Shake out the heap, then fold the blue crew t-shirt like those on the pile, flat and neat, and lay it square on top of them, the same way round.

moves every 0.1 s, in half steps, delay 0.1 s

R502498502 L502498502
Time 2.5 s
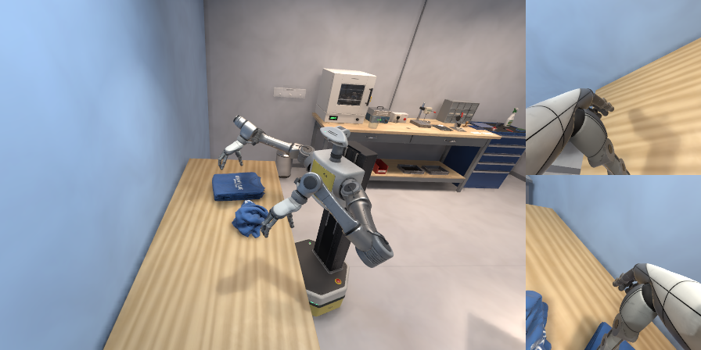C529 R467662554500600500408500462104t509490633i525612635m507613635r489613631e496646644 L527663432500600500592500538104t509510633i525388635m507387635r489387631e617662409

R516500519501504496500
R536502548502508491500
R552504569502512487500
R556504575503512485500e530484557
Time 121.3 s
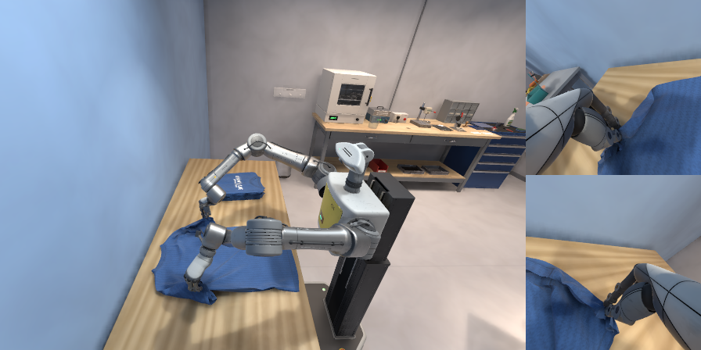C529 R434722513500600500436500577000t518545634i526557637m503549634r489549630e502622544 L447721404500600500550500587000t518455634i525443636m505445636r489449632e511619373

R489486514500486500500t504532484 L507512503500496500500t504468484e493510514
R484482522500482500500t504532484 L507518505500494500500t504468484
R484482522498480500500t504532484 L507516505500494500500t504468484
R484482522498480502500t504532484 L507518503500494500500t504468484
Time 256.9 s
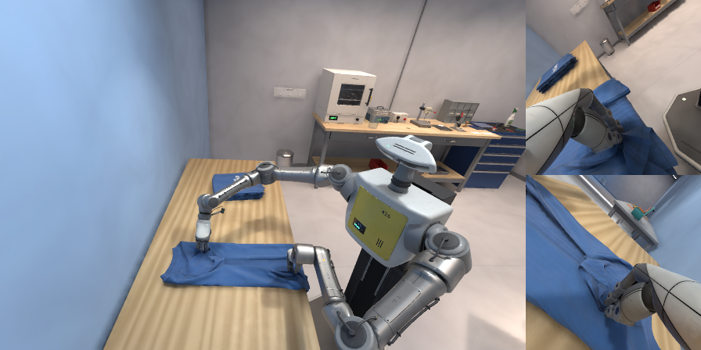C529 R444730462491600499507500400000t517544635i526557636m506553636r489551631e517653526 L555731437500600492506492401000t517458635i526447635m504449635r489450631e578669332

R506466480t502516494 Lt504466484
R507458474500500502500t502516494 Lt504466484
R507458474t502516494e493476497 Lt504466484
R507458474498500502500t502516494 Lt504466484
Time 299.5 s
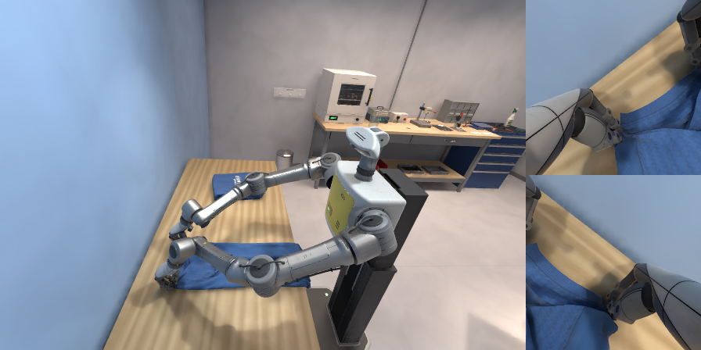C529 R415733466522597502403522493000t519554631i528557637m505542631r489551631e505662513 L421733414522597501597478506000t517457635i526446636m507446637r489449631e515663376

R506500501t502521489 L506500501t504466484
Rt502521489 L506500501t504466484
R506498501t502521489e498494492 L506502501t504466484
Rt502521489 L506502501t504466484
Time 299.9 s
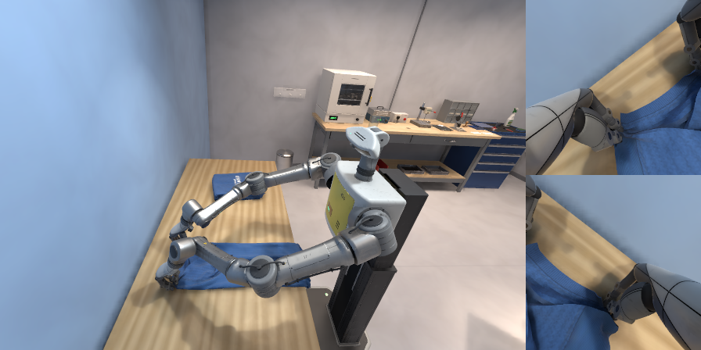C529 R416734466522597502403522493000t519554631i528557637m505542631r489551631e505662514 L421733414522597501597478506000t517457635i526445636m507445637r489449631e515664376

R506498501t502521488 Lt504466484
Rt502521488 L506502501t504466484
Rt502521488 Lt504466484
Rt502521488 Lt504466484
Rt502520489 Lt504466484
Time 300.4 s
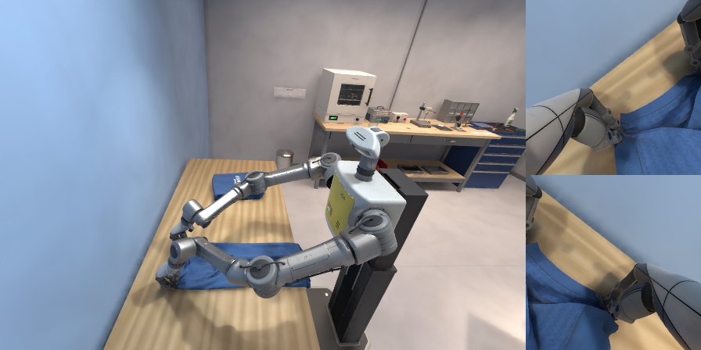C529 R416734466522597502403522493000t519555631i528557637m505542631r489551631e505662515 L421734414522597501597478506000t517457635i526445636m507445637r489449631e515664375

Rt502520489 Lt504466484
Rt502521489 Lt504466484
Rt502521488 Lt504466484
Rt502521488 Lt504466484
Rt502521488 Lt504466483
R506492501t502521488 L506494501t504466483e497494505
R506482501500500502500t502520489 L508484500500500502500t504466484e496490493
R509474502499500504500t502520489 L510476500499500504500t504466484
R508470500499500504500t502520489 L508470498t504466484
R508470500t502521488 L508470500501500504500t504466483
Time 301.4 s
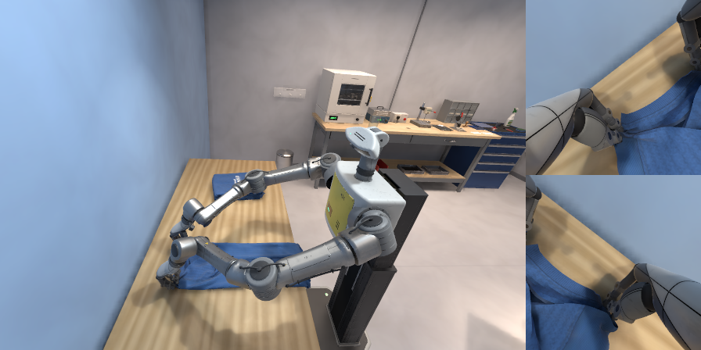C529 R417731466521598502402521493000t519554631i528557637m505542631r489551631e504661518 L422731414521598501598479506000t517457635i526445636m507445637r489449631e515662372

R506472501501500504500t502521488 L506470501t504466483
R508472500t502520489 L506474501501500504500t504466483
R508474500499500504500t502520489 L506472501t504466484
R506478501t502520489 L506478499500500502500t504466484
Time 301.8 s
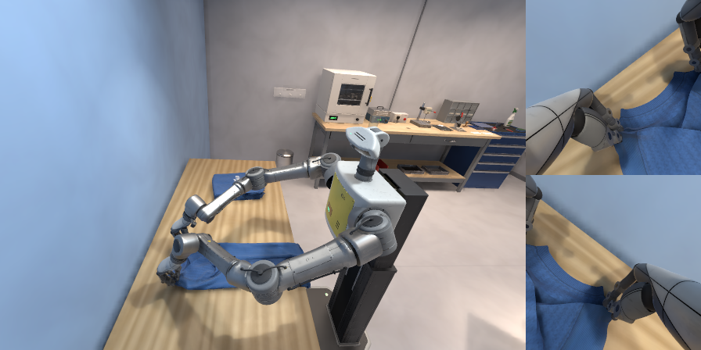C529 R418725466518598502402518493000t519554631i528557637m505542631r489551631e504659523 L423725414518598501598482507000t517457635i526445636m507445637r489449631e515660367

R504488501t502521488 Lt504466484
Rt499504498i495489496m501508503r500504500 Lt504466483
Rt499504498 Lt504466483
Rt501502498i496490496m501507502 Lt504466483
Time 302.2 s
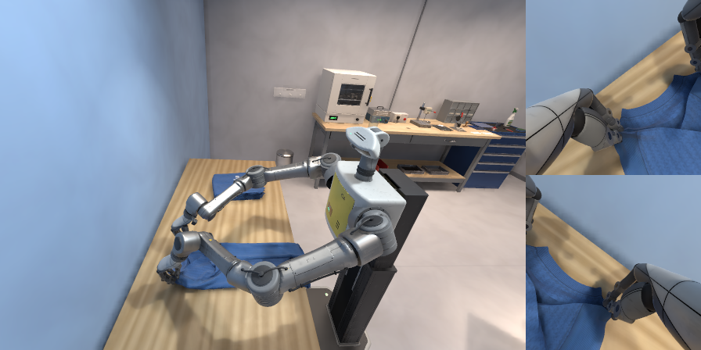C529 R418723466517599501402517493000t519553632i527558637m505546632r489553631e504659524 L423723414517598501598483506000t517457635i526445636m507445637r489449631e515660367

Rt500500498i498492497m501505502 Lt504466484
Rt499497500i499494498m500506503 Lt504466484
Rt499493501i499497499m500507504r500501500 Lt504466483
R504500499500500502500t497485502i500507501m500514504r500509501 Lt504466483
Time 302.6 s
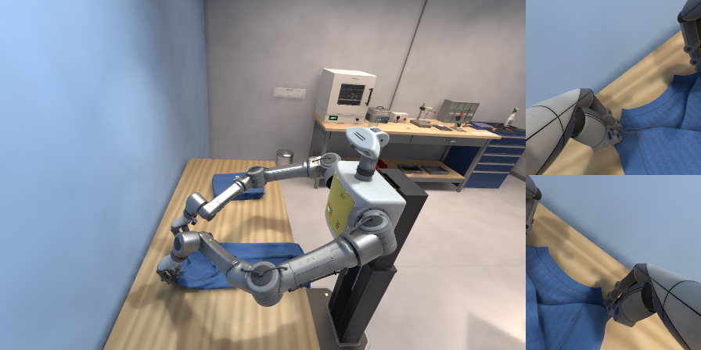C529 R418723466517598501402517493000t519551631i527557636m506547631r489555631e504659524 L423723414517598501598482506000t517457635i526445636m507445637r489449631e515660367

R504500499501500504500t495473503i500520502m501523504r500521501 Lt504466483
R504500501501500504500t495469502i501524501m501534504r500525500 Lt504466484
R504500501499500504500t496478500i500520499m500521500r500515499 Lt504466484
R504502501499500504500t498490499i498511498m500512498r500510499 Lt504466483
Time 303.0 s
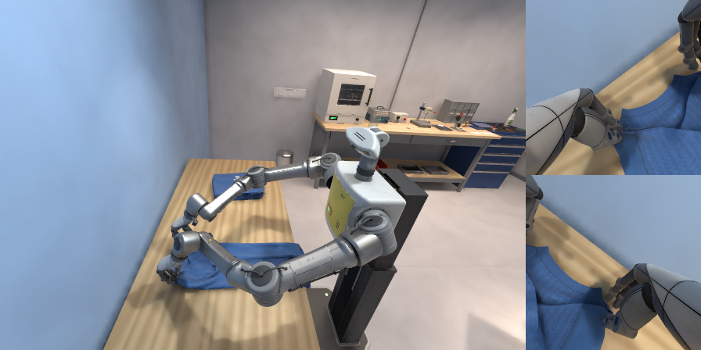C529 R418723466515599501401515493041t514521634i527578638m507579637r489579632e505659525 L423723414518598501598482506000t517457635i526445636m507445637r489449631e515660367

R504502501499500504500 Lt504466483
R504500499499500504500i499501499m500502500 Lt504466483
R504500499501500504500t500500501 Lt504466484
R504500499501500504500t500501501 Lt504466484
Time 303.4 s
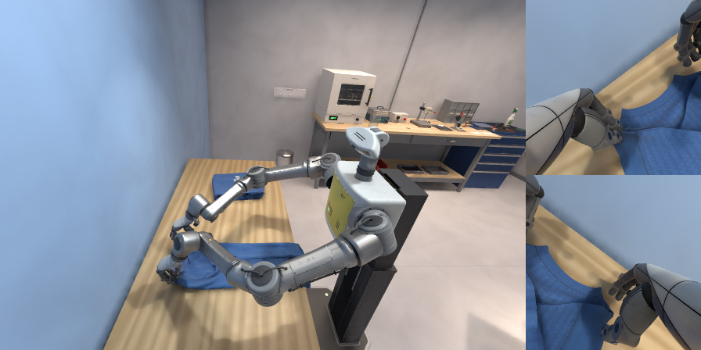C529 R418724466512599501401512493053t513515633i525586636m507585635r489585631e505660526 L423723414518598501598482506000t517457635i526445636m507445637r489449631e515660367

R504500499499500504500 Lt504466483
R504500501499500504500i499499500 Lt504466483
R504500501499500504500t500501500 Lt504466483
R504500501501500504500 Lt504466484
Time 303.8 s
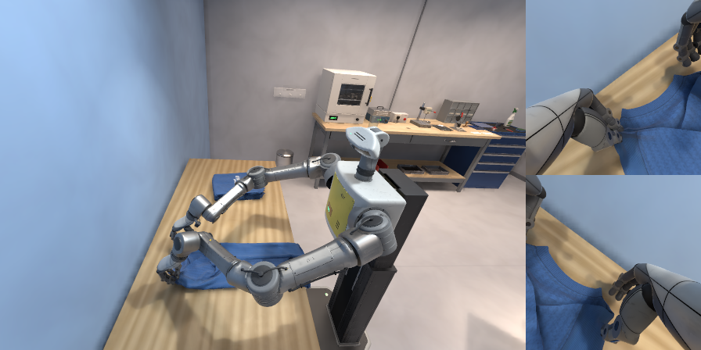C529 R418724466509600500401509493052t513516634i525585636m506585635r489585631e506662528 L423723414518598501598482506000t517457635i526445636m507445637r489449631e515660367

R502500502501500504500 Lt504466484
R504500499499500504500 Lt504466483
R504502499499500504500 Lt504466483
R504508501 Lt504466483
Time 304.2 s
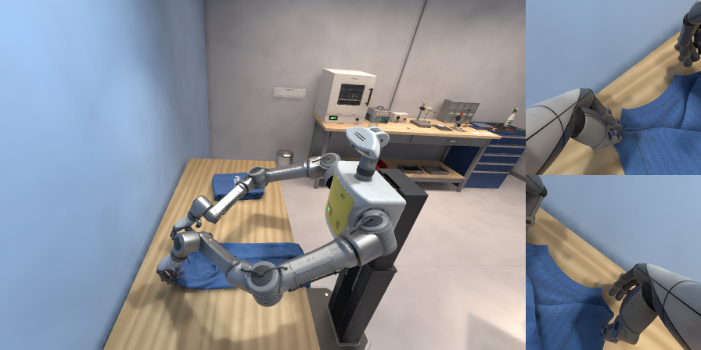C529 R418725466507600500400507493052t513517634i525584636m506585635r489585631e507663528 L423723414518598501598482506000t517457635i526445636m507445637r489449631e515660367

R502516502 Lt504466484
R502520500 Lt504466484
R504520499 Lt504466483
R504520499e502506487 Lt504466483
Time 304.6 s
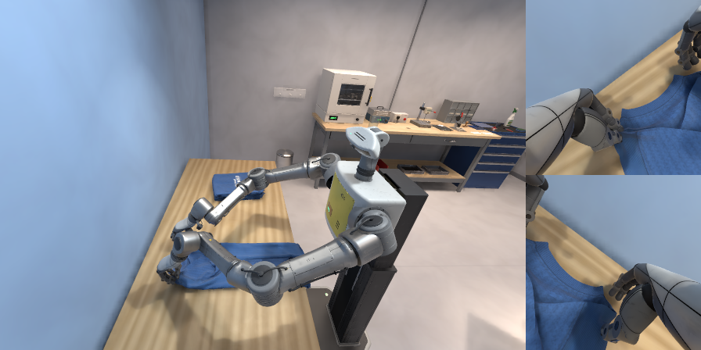C529 R418728466506600500400506493052t513517634i525584636m506585635r489585631e507664528 L423723414517598501598482506000t517457635i526445636m507445637r489449631e515660367

R504520501 Lt504466483
R504518501 Lt504466484
R504518499 Lt504466484
R502510500 Lt504466483
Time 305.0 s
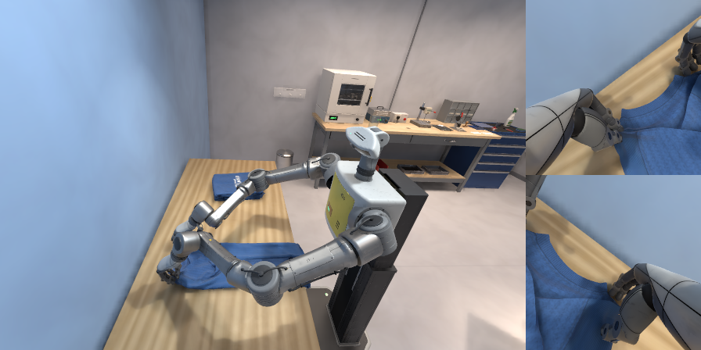C529 R419733466506600500400506493052t513517634i525584636m506585635r489585631e508667527 L423723414517598501598482506000t517457635i526445636m507445637r489449631e515660367

Lt504466483
Lt504466483
Lt504466484
Rt500502500i500497500m500498500r500498500 Lt504466484
Rt501505500i500494500m500495500r500495500 Lt504466483
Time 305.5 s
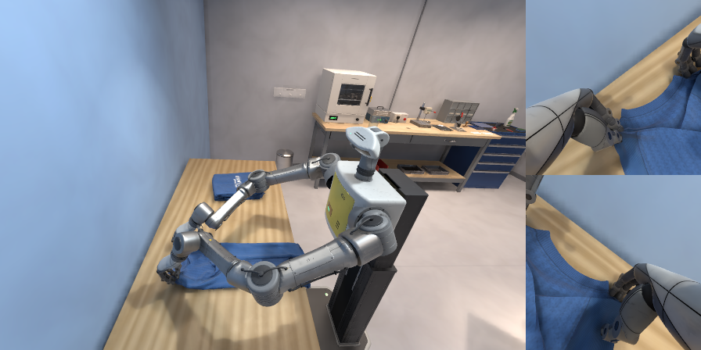C529 R419734466506600500400506493051t513517634i525584636m506584635r489585631e508667527 L423723414517598501598482506000t517457635i526445636m507445637r489449631e515660367

R504498501m500495500r500495500 Lt504466483
Rt501504500i500494500m500495500r500495500 Lt504466483
Rt501503500i500494500m500495500r500495500 Lt504466484
Rt501503500i500494500m500495500r500495500 Lt504466484
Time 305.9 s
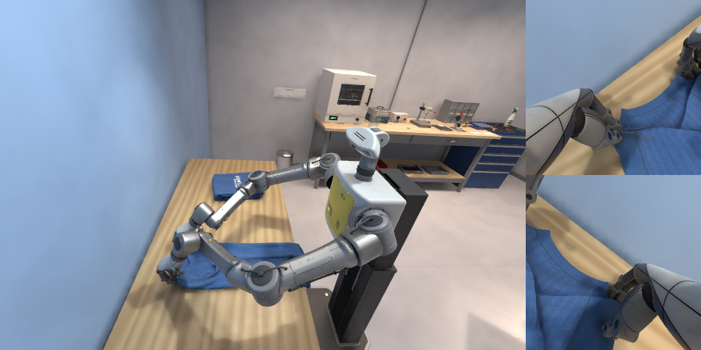C529 R419734466506600500400506493038t514522634i525576636m506578635r489578631e508667527 L423723414517598501598482506000t517457635i526445636m507445637r489449631e515660367

R502498500t501504501i500494500m500495500r500495500 Lt504466483
Ri500494500m500495500r500495500 Lt504466483
Rt501504500i500494500m500495500r500495500 Lt504466483
Rt501506500i500493500m500495500r500495500 Lt504466484
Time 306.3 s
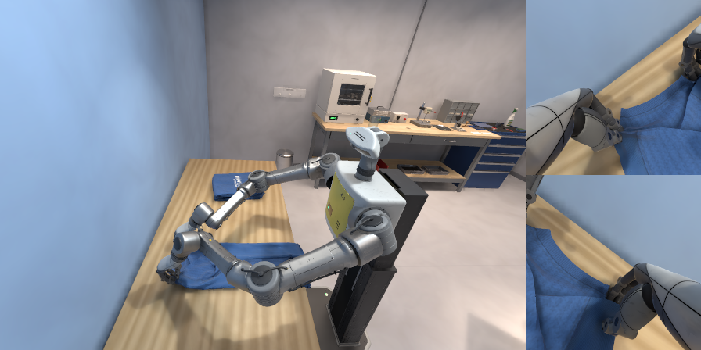C529 R419734466506600500400506493028t514526635i525568636m506571635r489571631e508667527 L423723414517598501598482506000t517457635i526445636m507445637r489449631e515660367

Rt501506500i500493500m500495500r500495500 Lt504466484
Rt501506500i500493500m500495500r500495500 Lt504466483
Rt501506500i500492499m500495500r500495500 Lt504466483
Rt501506500i500492499m500494500r500495500 Lt504466483
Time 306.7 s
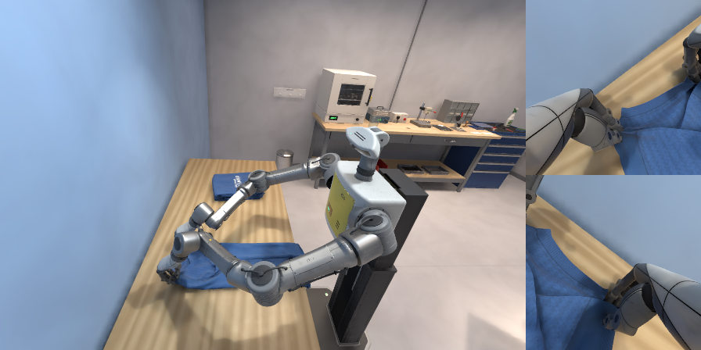C529 R419734466506600500400506493014t516532635i525560636m506565636r489565631e508667527 L423723414517598501598482506000t517457635i526445636m507445637r489449631e515660367

Rt501506499i500493499m500494499r500495500 Lt504466484
Rt501507499i500494499m500494499r500495500 Lt504466484
Rt501507500i500495499m500494500r500495500 Lt504466483
Rt501506500m500495500r500495500 Lt504466483
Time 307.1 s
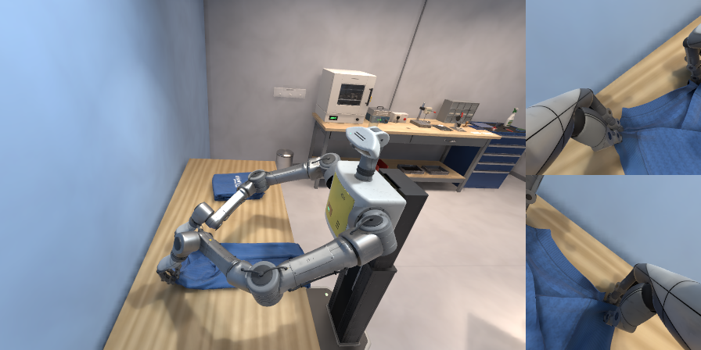C529 R419734466506600500400506493005t516536635i526555636m506560636r489559632e508667527 L423723414517598501598482506000t517457635i526445636m507445637r489449631e515660367

Rt500502499i499496499m500493499r500494500 Lt504466483
Rm500492499r500494500 Lt504466484
Rt502519495i497490497m500495497 Lt504466484
Rt504532489i495485494m499493495 Lt504466483
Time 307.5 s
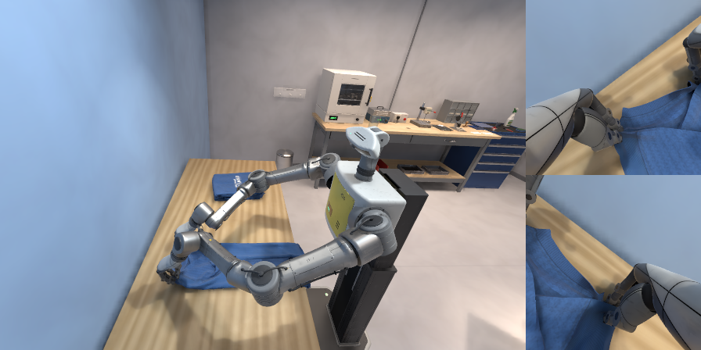C529 R419734466506600500400506493003t516534635i526553635m507555637r489552632e508667527 L423723414517598501598482506000t517457635i526445636m507445637r489449631e515660367

Rt505539483i494481490m499491493 Lt504466483
Rt505538483i495480490 Lt504466483
R504498501t505537483m499489494 Lt504466484
Rt505537483 Lt504466484
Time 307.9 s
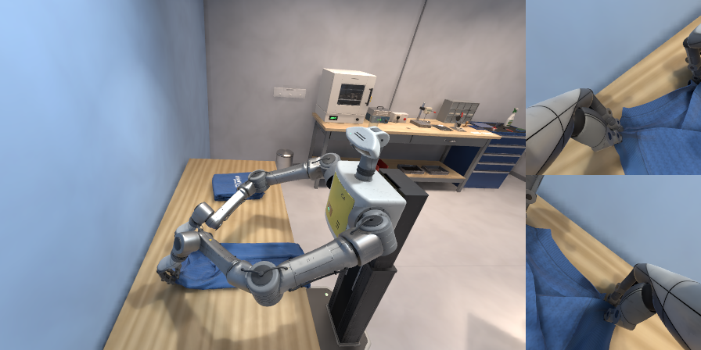C529 R419734466506600500400506493001t516538635i525554636m508558636r489552632e508667527 L423723414517598501598482506000t517457635i526445636m507445637r489449631e515660367

R506500501t505537483 Lt504466483
Rt505537483r500499499 Lt504466483
Rt505537483 Lt504466483
R504498499t505537483 Lt504466484
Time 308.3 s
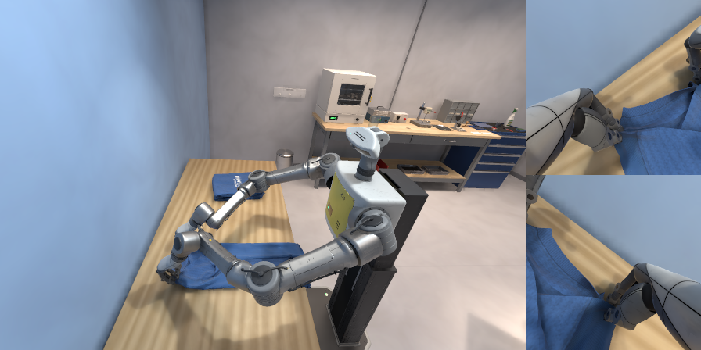C529 R419734466506600500400506493001t516538635i526554636m507558636r489552632e508667527 L423723414517598501598482506000t517457635i526445636m507445637r489449631e515660367

R506500499t505537483 Lt504466484
R506500501t505537483 Lt504466483
Rt505537483 Lt504466483
Rt505537483 Lt504466483
R506500499t505537483 Lt504466484
Rt505537483 Lt504466484
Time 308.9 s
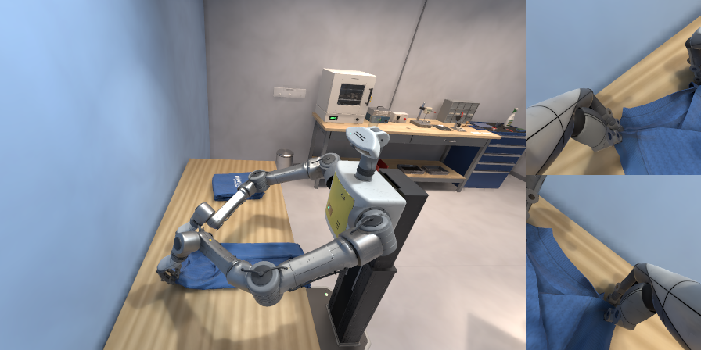C529 R420734466506600500400506493001t516538635i526554636m507558636r489552632e509667528 L423723414517598501598482506000t517457635i526445636m507445637r489449631e515660367

R506500501t505537483 Lt504466483
Rt505537483 Lt504466483
Rt505537483 Lt504466483
Rt505537483 Lt504466484
